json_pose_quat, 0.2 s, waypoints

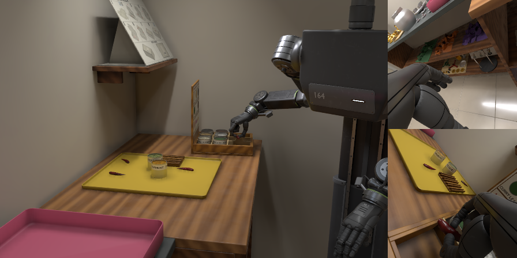R -86 -578 67, 22 -7 -97, 93 -30 23, 4, tips 14 27 90, 15 49 91, 5 38 54, -9 35 48, -18 35 43. L 267 150 4, 0 0 -100, -98 18 0, 81, tips 13 10 103, 18 -89 104, 3 -90 105, -11 -90 102, -24 -88 86. Base. Camera 1141 583 521, -63 -74 -24, -76 65 0
{"right": {"position": [-0.086, -0.578, 0.067], "rotation": [0.095, 0.802, 0.586, 0.071], "gripper": 0.004, "thumb": [0.014, 0.027, 0.090], "index": [0.015, 0.049, 0.091], "middle": [0.005, 0.038, 0.054], "ring": [-0.009, 0.035, 0.048], "little": [-0.018, 0.035, 0.043]}, "left": {"position": [0.267, 0.150, 0.004], "rotation": [0.003, -0.642, 0.767, 0.000], "gripper": 0.081, "thumb": [0.013, 0.010, 0.103], "index": [0.018, -0.089, 0.104], "middle": [0.003, -0.090, 0.105], "ring": [-0.011, -0.090, 0.102], "little": [-0.024, -0.088, 0.086]}, "base": [0.000, 0.000, 0.000]}

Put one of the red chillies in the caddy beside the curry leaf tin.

{"right": {"position": [-0.087, -0.578, 0.043], "gripper": 0.000, "thumb": [0.015, 0.031, 0.089], "index": [0.016, 0.045, 0.090]}, "left": {"position": [0.266, 0.149, 0.004], "rotation": [0.002, -0.642, 0.767, 0.001]}}
